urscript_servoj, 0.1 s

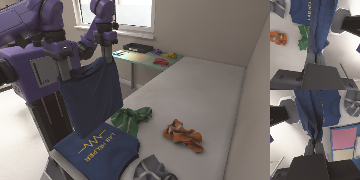R joints 119 35 99 98 -6 -142 35, 421 -106 1189, 0 1 -100, 100 1 0, 9. L joints 157 26 52 98 0 -107 -6, 422 108 1190, 0 0 -100, -100 0 0, 9. Torso joints 729. Base. Camera 907 -357 1416, -50 70 -50, 81 58 0
servoj([2.0686, 0.6138, 1.7235, 1.7128, -0.1068, -2.4792, 0.6144]) # right
rq_move(232) # right
servoj([2.7393, 0.4532, 0.9100, 1.7059, 0.0033, -1.8679, -0.1041]) # left
rq_move(231) # left
set_torso([0.729])
set_base([0.000, 0.000, 0.0000])

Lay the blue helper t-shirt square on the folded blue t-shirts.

servoj([2.0692, 0.6136, 1.7237, 1.7130, -0.1060, -2.4805, 0.6131]) # right
rq_move(241) # right
servoj([2.7407, 0.4530, 0.9093, 1.7063, 0.0037, -1.8682, -0.1016]) # left
rq_move(240) # left
